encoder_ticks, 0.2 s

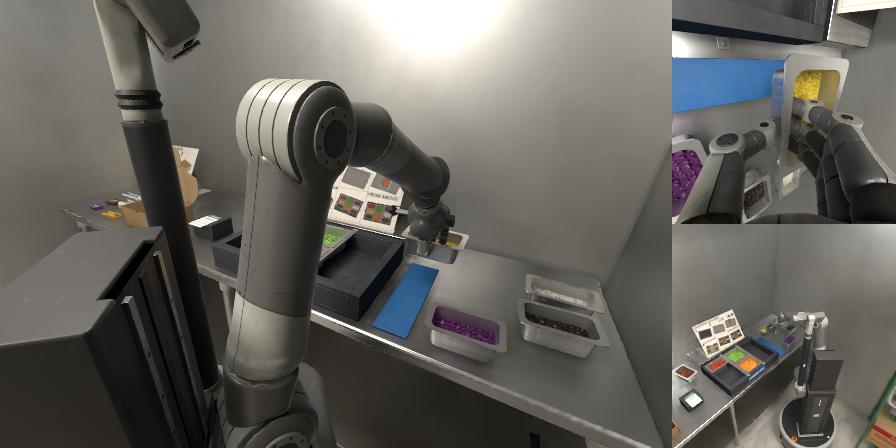R joints -16 5 22 109 -5 36 -20, 527 382 178, 40 40 -82, 58 59 57, 0, tips 0 -10 174, 30 11 177, 0 11 177, -30 10 177. Torso joints 604. Base. Camera 88 -297 572, 21 89 -40, 97 -23 1
1861,2108,2297,3293,1993,2462,1818,0,0,-10,174,30,11,177,0,11,177,-30,10,177,604,0,0,2048

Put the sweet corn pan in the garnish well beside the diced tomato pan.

1797,2083,2320,3318,1916,2459,1960,0,0,14,161,30,-4,170,0,-2,171,-30,-4,170,604,0,0,2048
